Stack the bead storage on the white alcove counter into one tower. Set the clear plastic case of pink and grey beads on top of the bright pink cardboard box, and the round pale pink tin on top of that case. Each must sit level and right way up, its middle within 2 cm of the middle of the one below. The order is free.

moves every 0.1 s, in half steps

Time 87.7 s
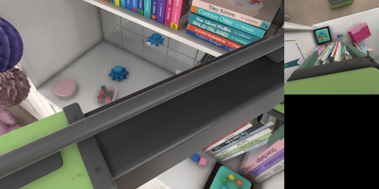C552 R569619311500600500419500559110e547552299

hold
R485500509500498500500
R464500521500496500500
R432500539501492498500
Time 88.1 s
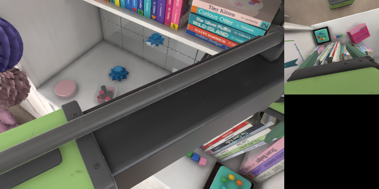C552 R566619313500600500418500558110e546552300

R402500557501490498500
R380500571503488499500
R370500577502486501500
R366500582502486501500
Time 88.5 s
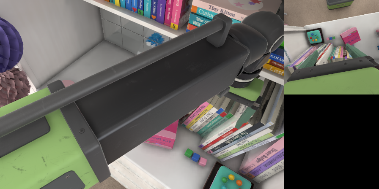C552 R548619323501600501415501552110e530552307

R367500585502486501500
R368500587503486499500
R370500588503486499500
R371500591502486501500
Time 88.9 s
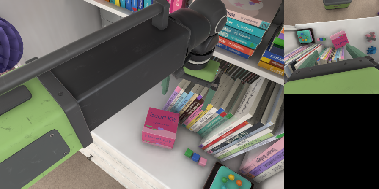C552 R528619337502600502411501546110e511552317

R373500592502486501500
R374500594504486502500
R375500597504486502500
R377500598504486502500
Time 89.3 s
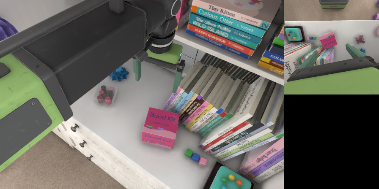C552 R508619351502600503408501539110e494552329

R378500600503486499500
R379500601503486499500
R380500604503486499500
R382500605504486502500
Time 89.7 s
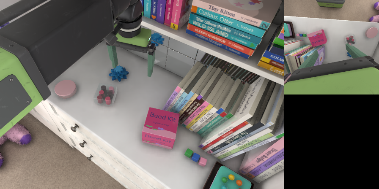C552 R490619367503600504405501532110e477552341

R383500607504486502500
R385500608504486502500
R386500611504486502500
R391500609502486501500
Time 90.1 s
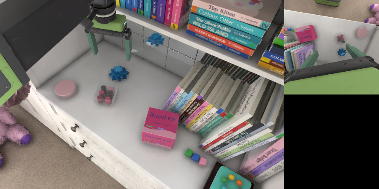C552 R472619384502600505403500525110e462552356

R398500603502486501500
R413500590503488499500
R429500573504490500500
R450500552
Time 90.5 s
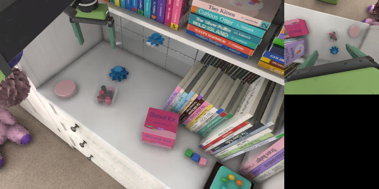C552 R459619398502600506402501519110e450552369

R472500529502496501500
hold
hold
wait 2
R500502500
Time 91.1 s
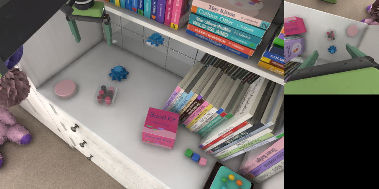C552 R456619400502600507402500518110e448552372

R500508500
R500518500e502518501
R500530500e502530501
R500542500e502542501
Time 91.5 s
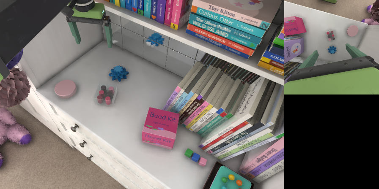C552 R456621400502600507402500518110e448554372

R502554501e502550501
R502564501e501558503
R500574500e503562503
R500576500e501562503
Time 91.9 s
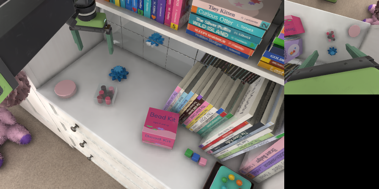C552 R456630400502600507402500518110e448563372

R500576500e501562503
R500574500e502562501
R500576500e502562501
R500576500e502562501
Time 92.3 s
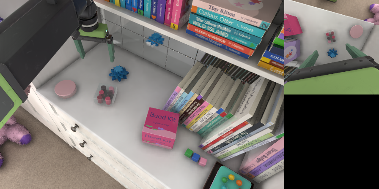C552 R456640400501600506402500518110e448573372

R500576500e502562501
R500576500e502562501
R500576500e502562501
R500576500e502562501
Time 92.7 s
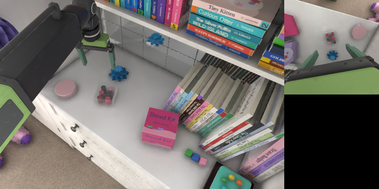C552 R456650400501600506402500518110e448583372

R500576500e502562501
R500576500e502562501
R500574500e502562501
R499576502e502562501
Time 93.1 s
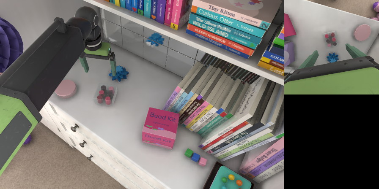C552 R456658400501600506402500518110e448593372

R499574502e502562501
R500576500e502562501
R500574500e500562500
R500574500e502562501
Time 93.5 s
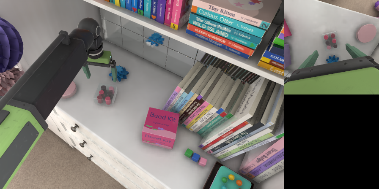C552 R456668400501600506402500518110e448603372

R500576500e502562501
R500574500e502562501
R500572500e502562501
R500566500e501562498
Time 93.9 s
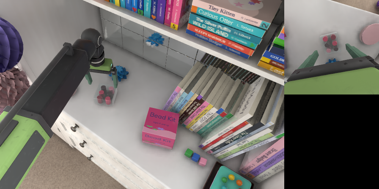C552 R456678400501600506402500518110e448613372

R500556500e501556498
R500544500e501544498
R500526500e501526498
hold
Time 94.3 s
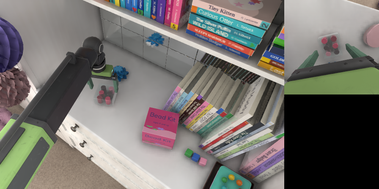C552 R456687400502600507402500518110e448620372

hold
hold
hold
R500510500e502510501
R500526500e502526501
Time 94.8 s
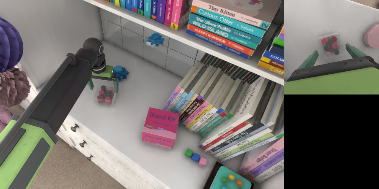C552 R456688400502600507402500518110e448621372

R500544500e502542501
R500556500e502554501
R500554500e502554501
R500542500e502542501
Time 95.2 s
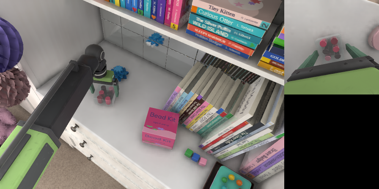C552 R456696400502600507402500518110e448628372

hold
hold
hold
hold
